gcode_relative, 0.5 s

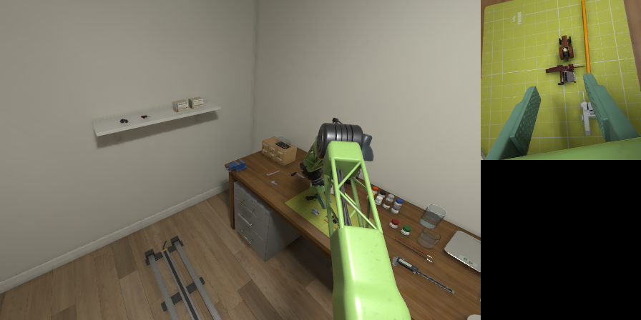R 965 -85 76, -31 -50 -81, -83 55 -2, 57. Base. Camera 28 214 906, 83 18 -53, 21 -98 0

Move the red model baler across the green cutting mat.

G91 G1 X1.8 Y-5.2 Z-0.2 A1.4 B0.4 C-7.0 S56.6
